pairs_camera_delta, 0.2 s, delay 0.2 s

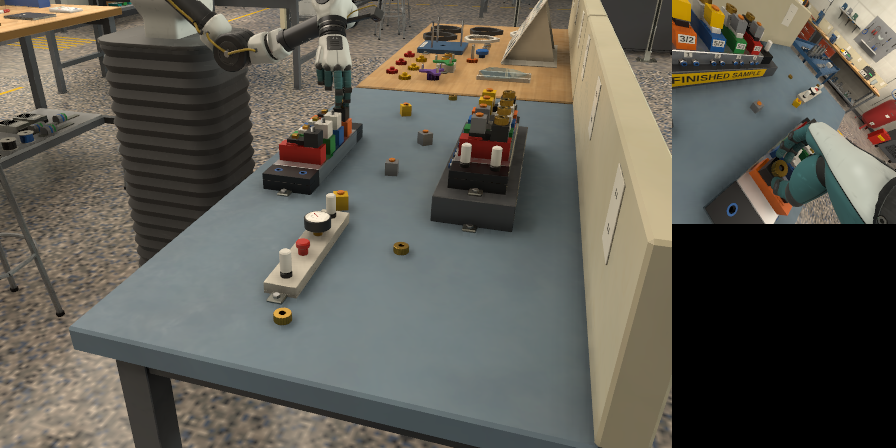R 12 -278 1338, 1 89 46, 6 46 -89, 27, tips 14 26 124, 24 68 125, 6 68 126, -10 42 57, -22 41 51. Base. Camera 479, -1 -89 -46

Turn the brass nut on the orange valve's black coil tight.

position x=-1 y=+1 z=-1 rotation rx=-0.2 ry=-45.7 rz=-23.5 grip=+1 thumb thumb_x=+1 thumb_y=-1 thumb_z=+0 index index_x=+0 index_y=+1 index_z=+0 middle middle_x=+0 middle_y=+0 middle_z=+0 ring ring_x=+0 ring_y=-2 ring_z=+8 little little_x=+1 little_y=-2 little_z=+6 | base forward=+0 left=+0 turn_left=+0.0
